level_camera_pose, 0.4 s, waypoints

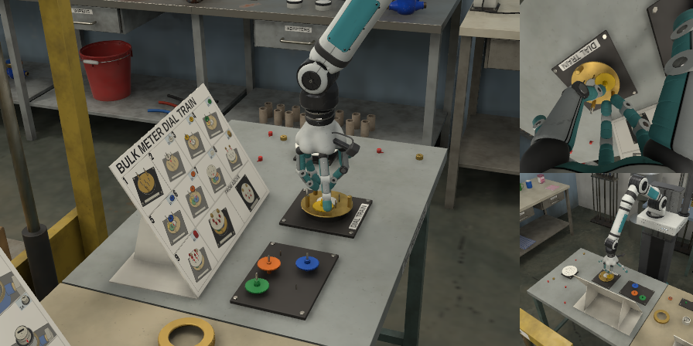R 106 752 1351, 4 100 4, -96 3 29, 15, tips 0 -15 147, 112 -36 129, 9 12 147, -9 13 147, -110 -36 132. Base. Camera 852, -2 47 88, 100 4 0
R526688588504600504404503529015t500500500i500500500m500500500r500500500l500500500 B500500500

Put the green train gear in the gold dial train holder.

R510683557502600502400502504016i501499500l497499497
